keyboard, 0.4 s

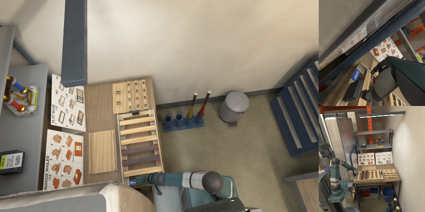R -169 1499 127, -15 98 15, -99 -15 -2, 36, tips 15 12 124, 15 82 125, 6 43 75. Base. Camera 1640, -3 91 40, 100 3 0

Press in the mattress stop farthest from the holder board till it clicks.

> d69 r50 s9 z12
